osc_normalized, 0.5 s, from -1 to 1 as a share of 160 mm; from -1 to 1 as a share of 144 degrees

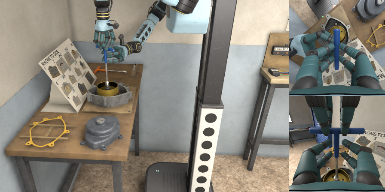R 414 -24 1096, 53 85 3, 85 -53 1, 23, tips 19 -20 131, 19 20 131, -19 19 131, -19 -20 131. L 416 -15 1148, 0 0 -100, 56 83 0, 7, tips 19 11 130, 19 -12 131, -19 -12 131, -19 11 130. Base. Camera 157 1164 1520, 5 -88 -47, -100 -6 0

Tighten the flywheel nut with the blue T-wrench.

[0.091, 0.124, -0.019, 0.000, 0.000, 0.000, 0.58, 0.000, 0.000, 0.000, 0.000, 0.000, 0.000, 0.000, 0.000, 0.000, 0.000, 0.000, 0.000, 0.010, 0.007, -0.002, 0.000, 0.001, -0.021, 1.00, 0.000, 0.000, 0.000, 0.000, 0.000, 0.000, 0.000, 0.000, 0.000, 0.000, 0.000, 0.000, 0.000, 0.000, 0.000]
